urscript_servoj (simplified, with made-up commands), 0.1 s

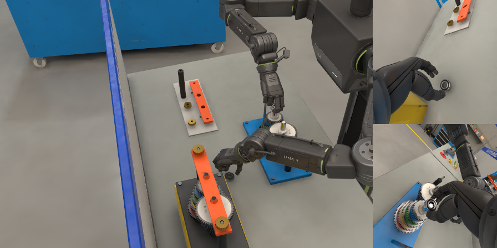R joints 91 23 -88 121 86 -55 10, 342 88 173, 0 0 -100, 0 100 0, 25, tips 12 20 104, 20 59 105, 5 56 104, -8 36 47, -18 35 43. L joints 78 60 -94 106 73 -41 11, 527 200 47, 0 0 -100, -76 65 0, 42, tips 12 -12 105, 20 -66 105, 6 -67 106, -8 -34 55, -18 -33 50. Torso joints 712. Base. Camera 756 980 1047, -10 -71 -70, -97 21 -8
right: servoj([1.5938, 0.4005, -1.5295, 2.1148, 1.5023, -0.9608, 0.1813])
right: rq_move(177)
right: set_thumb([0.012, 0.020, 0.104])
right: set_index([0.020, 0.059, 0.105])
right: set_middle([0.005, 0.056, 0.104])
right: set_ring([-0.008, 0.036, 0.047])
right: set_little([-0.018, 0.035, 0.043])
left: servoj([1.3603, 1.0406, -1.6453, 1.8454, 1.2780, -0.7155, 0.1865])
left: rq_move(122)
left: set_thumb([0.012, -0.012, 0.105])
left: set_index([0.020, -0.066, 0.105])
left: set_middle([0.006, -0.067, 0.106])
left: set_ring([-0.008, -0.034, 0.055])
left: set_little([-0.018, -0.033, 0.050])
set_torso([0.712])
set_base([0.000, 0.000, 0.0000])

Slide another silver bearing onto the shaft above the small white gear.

right: servoj([1.5955, 0.4001, -1.5281, 2.1141, 1.5059, -0.9634, 0.1805])
right: rq_move(174)
right: set_index([0.020, 0.060, 0.105])
right: set_middle([0.005, 0.057, 0.104])
right: set_ring([-0.008, 0.035, 0.048])
right: set_little([-0.018, 0.034, 0.043])
left: servoj([1.3608, 1.0404, -1.6451, 1.8457, 1.2782, -0.7164, 0.1868])
left: rq_move(123)
left: set_thumb([0.012, -0.012, 0.104])
set_base([0.000, 0.000, 0.0001])
